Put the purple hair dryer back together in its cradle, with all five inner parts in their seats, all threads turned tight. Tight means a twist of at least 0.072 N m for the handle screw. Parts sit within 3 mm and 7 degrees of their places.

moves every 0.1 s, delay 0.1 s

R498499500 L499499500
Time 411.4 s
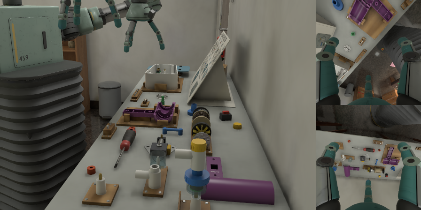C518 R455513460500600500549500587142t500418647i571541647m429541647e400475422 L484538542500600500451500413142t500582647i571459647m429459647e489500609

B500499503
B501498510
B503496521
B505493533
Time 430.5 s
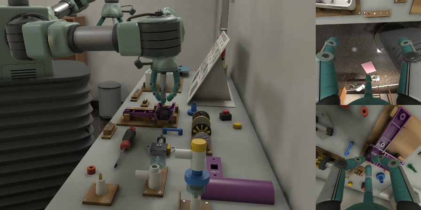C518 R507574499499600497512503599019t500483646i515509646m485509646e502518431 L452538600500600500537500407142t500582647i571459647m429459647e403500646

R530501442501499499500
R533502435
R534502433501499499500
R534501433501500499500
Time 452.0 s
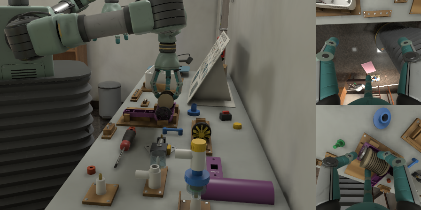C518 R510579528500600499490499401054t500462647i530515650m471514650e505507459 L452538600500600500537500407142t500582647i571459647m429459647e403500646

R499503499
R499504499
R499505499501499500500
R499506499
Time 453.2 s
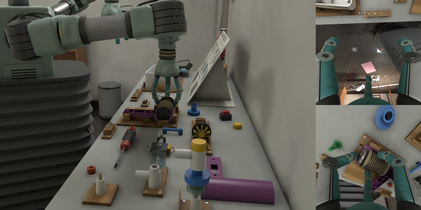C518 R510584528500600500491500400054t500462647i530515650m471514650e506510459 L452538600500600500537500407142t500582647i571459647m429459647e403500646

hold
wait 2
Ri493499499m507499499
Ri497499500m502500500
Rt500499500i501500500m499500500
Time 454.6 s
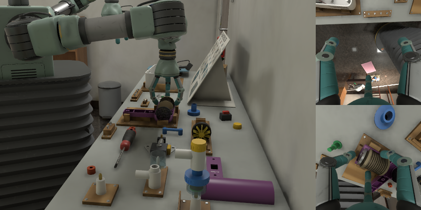C518 R510584528500600500491500400066t500458647i536520648m465519648e506510459 L452538600500600500537500407142t500582647i571459647m429459647e403500646

hold
Ri499499500
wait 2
R499483499t500495500i503502500m496503500
R499468498501501500500
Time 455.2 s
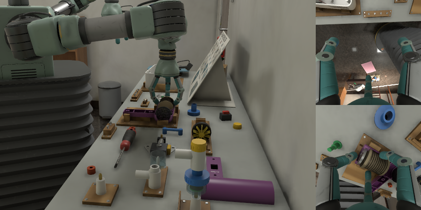C518 R510585528500600500491500400061t500462647i534519647m467519646e506510459 L452538600500600500537500407142t500582647i571459647m429459647e403500646

R500464497501503499500t500496500
R501472493500508500500
R504485483500521500500i501501500
R508494472500536500500
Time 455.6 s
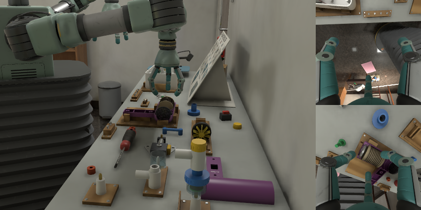C518 R510575527500600500487501401069t500457647i536521647m463521646e505505457 L452538600500600500537500407142t500582647i571459647m429459647e403500646

R511499463500547500500
R513501459500553500500
R513501459500555500500
R513501459500555500500
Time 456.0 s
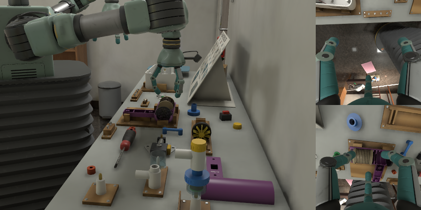C518 R513574517500600500443500418070t500457647i537521647m463521646e504506447 L452538600500600500537500407142t500582647i571459647m429459647e403500646

R513501459500555500500
R513500458500555500500e491507466
R513500458500555500500e490507467
R513500458500555500500e489507468
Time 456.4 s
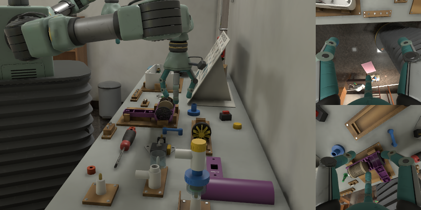C518 R518575503500600500405500469070t500457647i537521647m463521646e502509434 L452538600500600500537500407142t500582647i571459647m429459647e403500646

R513501459500556500500
R513501459500556500500
R513501459500555500500
R513500459500555500500
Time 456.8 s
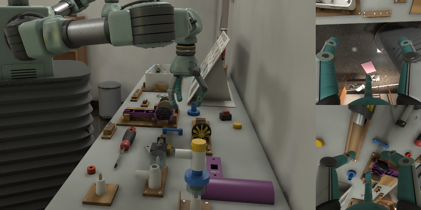C518 R523575489500600500406500534070t500457647i537521647m463521646e498512423 L452538600500600500537500407142t500582647i571459647m429459647e403500646

R513500459501555500500
R513500459500555500500
R513501459500555500500
R513500460500554500500
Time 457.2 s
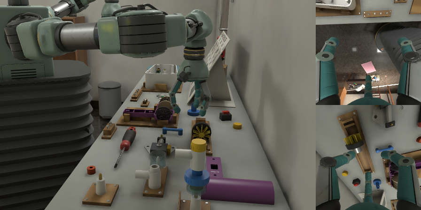C518 R528576475500600501445500584070t500457647i537521647m463521646e493515413 L452538600500600500537500407142t500582647i571459647m429459647e403500646

R511501464500548500500
R508500471500540500500
R505499482500525500500
hold
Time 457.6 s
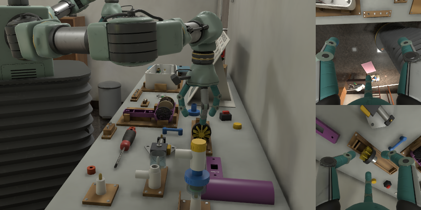C518 R532576462501600501500499600070t500457647i537521647m463521646e488518406 L452538600500600500537500407142t500582647i571459647m429459647e403500646

R500499498500504500500
hold
hold
hold
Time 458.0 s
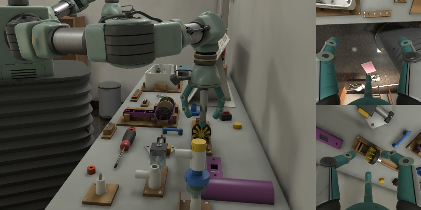C518 R533576460500600501512499599070t500457647i537521647m463521646e488519405 L452538600500600500537500407142t500582647i571459647m429459647e403500646

hold
hold
R498498501
hold
R498498501
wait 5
R499510501500499500500
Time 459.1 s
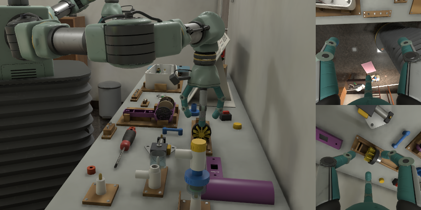C518 R533576460500600501512499599070t500457647i537521647m463521646e488519405 L452538600500600500537500407142t500582647i571459647m429459647e403500646

R500521501
R500528501499499501500e504509505
R500525501
R499516501
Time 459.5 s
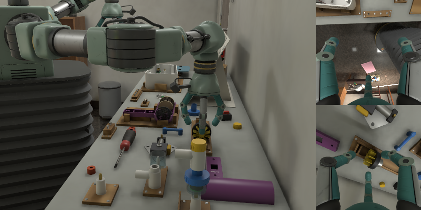C518 R533583461500600500511500599070t500457647i537521647m463521646e488521406 L452538600500600500537500407142t500582647i571459647m429459647e403500646

R499507500
hold
hold
hold
hold
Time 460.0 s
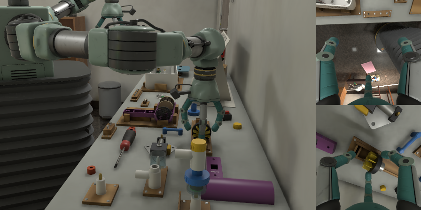C518 R533586461499600500511500599070t500457647i537521647m463521646e489522407 L452538600500600500537500407142t500582647i571459647m429459647e403500646

Ri491495501m508495501
hold
Ri491495500m509495501
Ri489494499m510495500
Ri488495498m512496499
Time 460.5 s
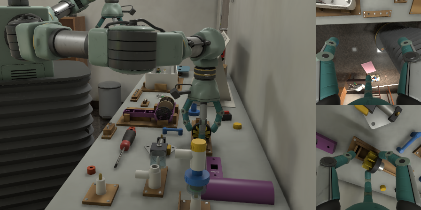C518 R533586461500600500511500599063t500457647i533517648m466518648e489522407 L452538600500600500537500407142t500582647i571459647m429459647e403500646

Rm512497499
Ri490498498m512499498
Ri490499499
Rm512498498
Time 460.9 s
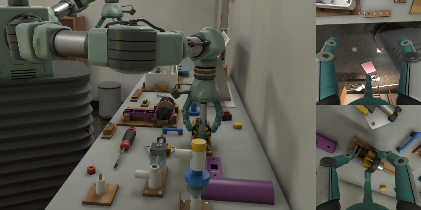C518 R533586461500600500511500599061t500457647i532515648m467516649e489522406 L452538600500600500537500407142t500582647i571459647m429459647e403500646

hold
hold
R499483500
R499465500
R499448500
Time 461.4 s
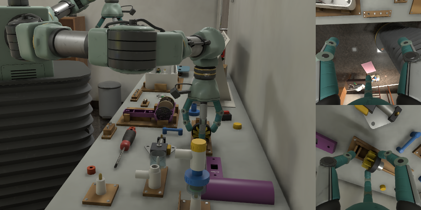C518 R533585461499600500511500599061t500457647i533516649m467517649e488522406 L452538600500600500537500407142t500582647i571459647m429459647e403500646

R497443502
R492455511
R485472523499500500500
R475488542498500500500
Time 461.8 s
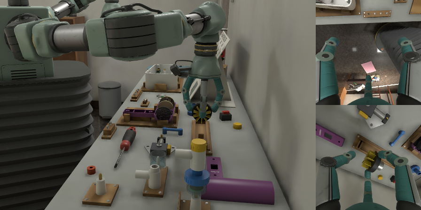C518 R533569461500600500511500599061t500457647i533516649m468516649e488514407 L452538600500600500537500407142t500582647i571459647m429459647e403500646

R466496557
R459498566497500500500
R456499569
R457498569497500501500e526495553
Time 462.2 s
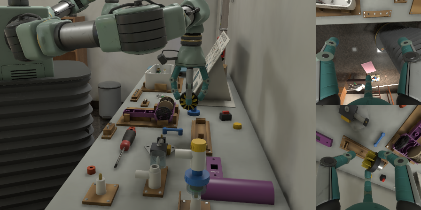C518 R523566478500600498511502599061t500457647i533516649m468516649e494513416 L452538600500600500537500407142t500582647i571459647m429459647e403500646

R459499565498501501500
R469499549
R479499532
R489499515500500500500
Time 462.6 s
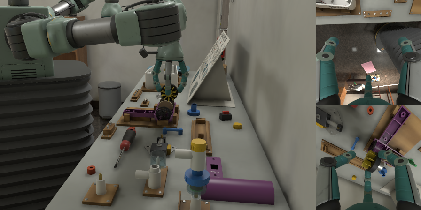C518 R509566500499600494511506599061t500457647i533516649m468516649e502511433 L452538600500600500537500407142t500582647i571459647m429459647e403500646

R495501505
R498512500
R499524499
R499532499
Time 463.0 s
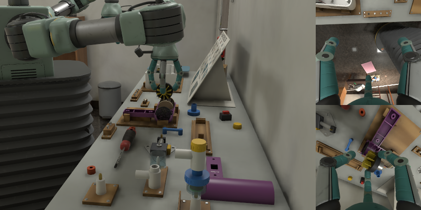C518 R507567504500600494511506599061t500457647i533516649m468516649e503512437 L452538600500600500537500407142t500582647i571459647m429459647e403500646

R500532499
R499522499
R499511499
hold
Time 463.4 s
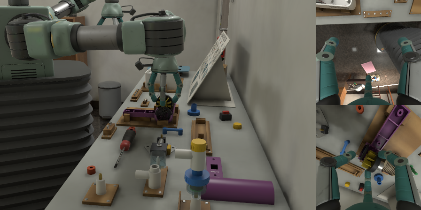C518 R507578504499600494511506599061t500457647i533516649m468516649e504519437 L452538600500600500537500407142t500582647i571459647m429459647e403500646

hold
hold
hold
hold
R500499499
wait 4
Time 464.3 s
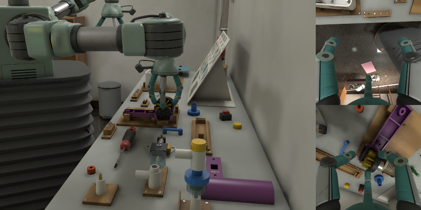C518 R507579504499600494511506599061t500457647i533516649m468516649e504520437 L452538600500600500537500407142t500582647i571459647m429459647e403500646

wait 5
R500500499
R500502500
R500503500
R499503500
R499503499
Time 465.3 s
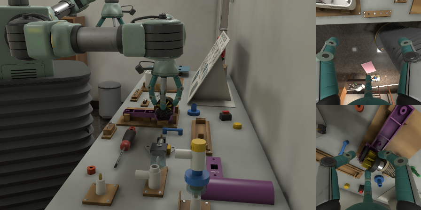C518 R507580504499600494511506599061t500457647i533516649m468516649e504520437 L452538600500600500537500407142t500582647i571459647m429459647e403500646

R499503499
R499503499
R499504499
R499505499
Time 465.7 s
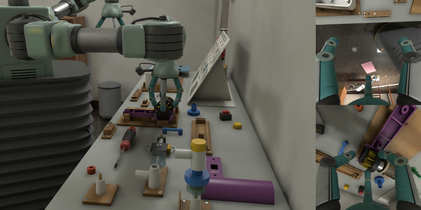C518 R507581504499600494511506599061t500457647i533516649m468516649e504521437 L452538600500600500537500407142t500582647i571459647m429459647e403500646

R499505499
R499506499501499500500
R499505499
R499504499
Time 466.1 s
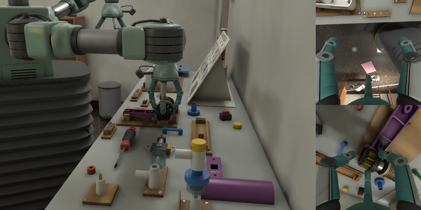C518 R507584503499600494511506599061t500457647i533516649m468516649e504522437 L452538600500600500537500407142t500582647i571459647m429459647e403500646

hold
hold
hold
R499500499
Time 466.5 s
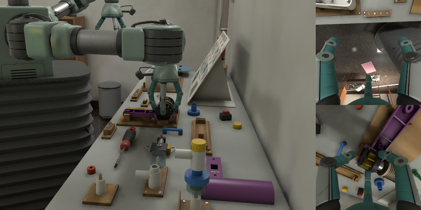C518 R507584504500600495510505599061t500457647i533516649m468516649e503523436 L452538600500600500537500407142t500582647i571459647m429459647e403500646

R499499499500501500500
hold
R499501499
R499502499501500500500
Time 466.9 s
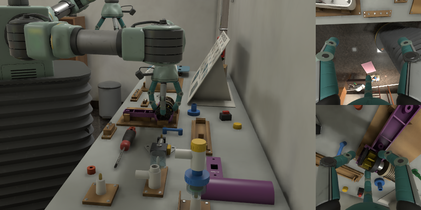C518 R507584504499600495511505599061t500457647i533516649m468516649e503523436 L452538600500600500537500407142t500582647i571459647m429459647e403500646

R499503499
R499503499
R499499499
hold
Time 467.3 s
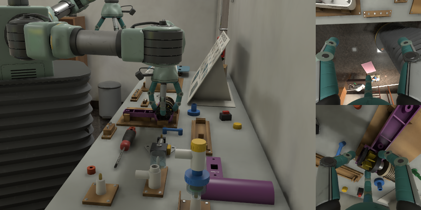C518 R507585504500600496511504599061t500457647i533516649m468516649e503524436 L452538600500600500537500407142t500582647i571459647m429459647e403500646

hold
hold
hold
hold
hold
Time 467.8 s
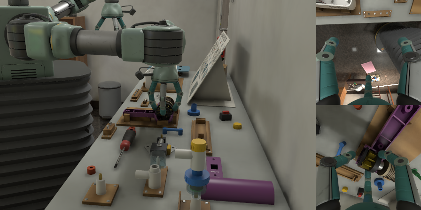C518 R507584504499600496511504599061t500457647i533516649m468516649e503524436 L452538600500600500537500407142t500582647i571459647m429459647e403500646

R499499499501500500500
R499498499502500500500
R499497498503500499500
R499497498503500499500
R499499499503500499500
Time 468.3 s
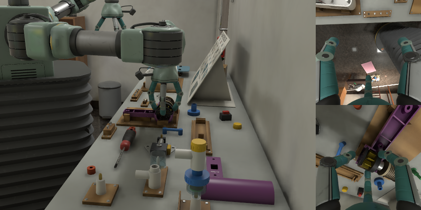C518 R507584503500600498511502599061t500457647i533516649m468516649e503524435 L452538600500600500537500407142t500582647i571459647m429459647e403500646

R499502499503500500500
R499503499503500500500
R499503499
hold
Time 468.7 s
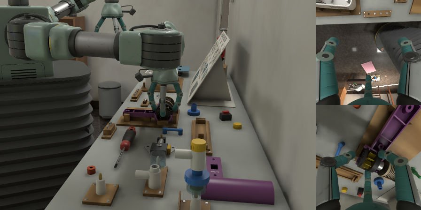C518 R507585503500600501511499599061t500457647i533516649m468516649e502525432 L452538600500600500537500407142t500582647i571459647m429459647e403500646

hold
R499499500
hold
hold
hold
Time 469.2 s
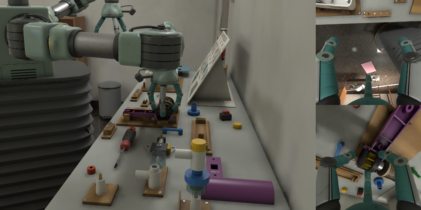C518 R507585503500600502511498599061t500457647i533516649m468516649e502526432 L452538600500600500537500407142t500582647i571459647m429459647e403500646

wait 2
R500499499i493499499m507499499
Ri498500500m502500500
Rt500499500i501501500m499501500
R499499499t500497500i502501500m498501500
Rt500496500i503502499m497502499
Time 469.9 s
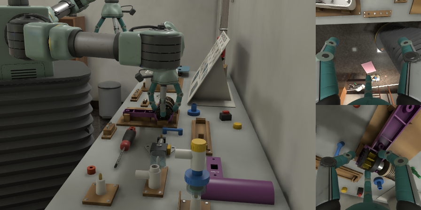C518 R507585503500600502511498599062t500457647i534516649m467517649e502526432 L452538600500600500537500407142t500582647i571459647m429459647e403500646

Rt500495500i505503499m495503499
Rt500498500i506506498m494505498
Rt500502500i502504498m497503498
Rt500505500i499502499m500502499
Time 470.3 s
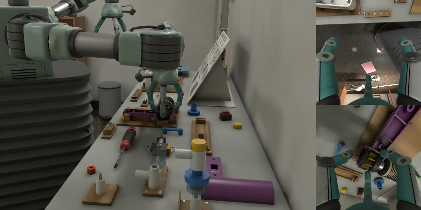C518 R507585503500600502511498599073t500453647i538519648m462519648e502526432 L452538600500600500537500407142t500582647i571459647m429459647e403500646

Ri498500499
Rm502500500
hold
Ri499500500
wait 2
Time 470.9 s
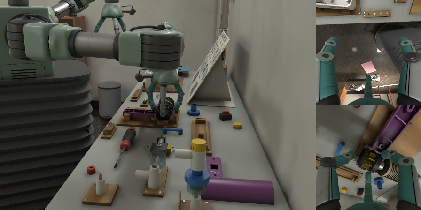C518 R507585503500600502511498599069t500457647i537521647m463521647e502526432 L452538600500600500537500407142t500582647i571459647m429459647e403500646

R499488500
R499473500
R499465500
R500468500
R511478501499499500500
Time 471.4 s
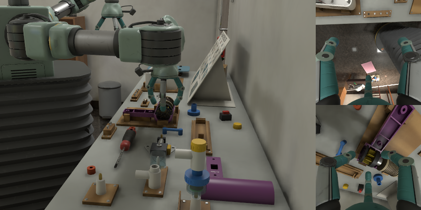C518 R507579503500600502511498599069t500457647i537521647m463521647e502522432 L452538600500600500537500407142t500582647i571459647m429459647e403500646

R528488503499497500500
R547495506499494500500
R561499508500492500500
R570499510500492500500
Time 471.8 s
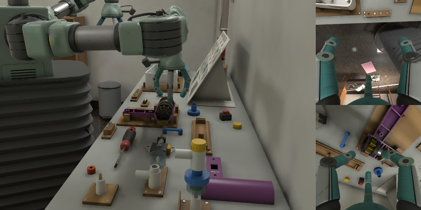C518 R515573504500600501508499600069t500457647i537521647m463521647e503518435 L452538600500600500537500407142t500582647i571459647m429459647e403500646

R573498510500492499500
R572498510499492499500
R569499509499491498500
R564501508499492498500
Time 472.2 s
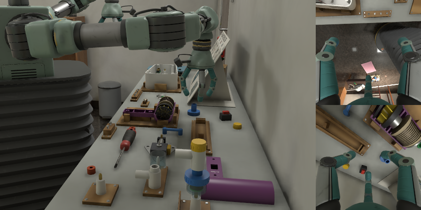C518 R539573508499600501498499600069t500457647i537521647m463521647e505516446 L452538600500600500537500407142t500582647i571459647m429459647e403500646

R556504507499493498500
R541511505500495499500
R523521503500497499500
R509523500
